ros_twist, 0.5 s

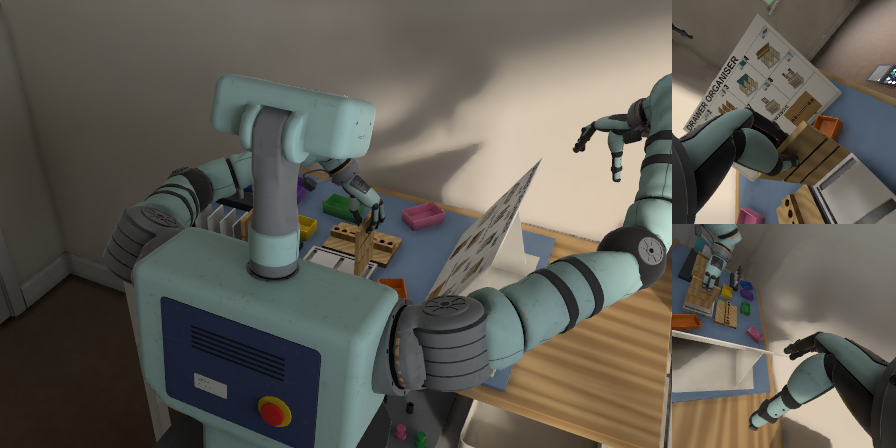R 621 -340 1181, 5 7 -100, 64 77 9, 81, tips 13 -10 103, 18 89 104, 3 90 105. L 551 72 951, 5 -3 -100, -2 100 -3, 5, tips 12 -29 105, 18 -47 105, 3 -47 106. Base. Camera -564 -361 1799, 75 34 -58, 42 -91 2

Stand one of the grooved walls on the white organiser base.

right_twist: {linear: {x: 0.000, y: 0.000, z: 0.000}, angular: {x: 0.00, y: 0.00, z: 0.00}}
right_gripper: {position: 0.081}
right_thumb: {thumb_x: 0.000, thumb_y: 0.000, thumb_z: 0.000}
right_index: {index_x: 0.000, index_y: 0.000, index_z: 0.000}
right_middle: {middle_x: 0.000, middle_y: 0.000, middle_z: 0.000}
left_twist: {linear: {x: 0.006, y: 0.006, z: -0.031}, angular: {x: -0.01, y: -0.02, z: -0.02}}
left_gripper: {position: 0.000}
left_thumb: {thumb_x: 0.000, thumb_y: 0.000, thumb_z: 0.000}
left_index: {index_x: 0.000, index_y: 0.000, index_z: 0.000}
left_middle: {middle_x: 0.000, middle_y: 0.000, middle_z: 0.000}
cmd_vel: {linear: {x: 0.000, y: 0.000}, angular: {z: 0.000}}
